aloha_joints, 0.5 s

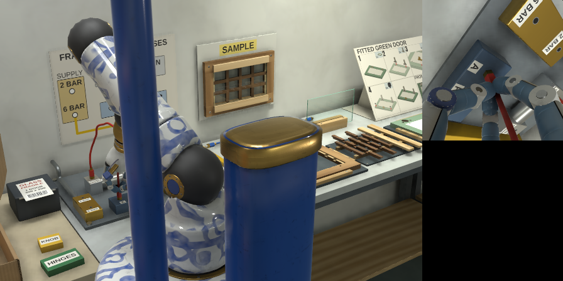R joints -19 47 -37 109 76 30 -81, 581 -68 879, 34 4 -94, 93 14 34, 1, tips 0 -5 144, 10 3 146, -9 2 146. Torso joints 583. Base. Camera -719 455 1587, 78 -50 -38, -54 -84 -2
[-0.324, 0.823, -0.640, 1.904, 1.335, 0.526, -1.407, 0.00, 0.000, -0.005, 0.144, 0.010, 0.003, 0.146, -0.009, 0.002, 0.146, 0.583, 0.000, 0.000, 0.000]

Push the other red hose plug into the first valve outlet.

[-0.325, 0.821, -0.642, 1.903, 1.330, 0.527, -1.402, 0.00, 0.000, -0.003, 0.143, 0.000, 0.000, 0.142, 0.002, -0.001, 0.142, 0.584, 0.000, 0.000, 0.000]
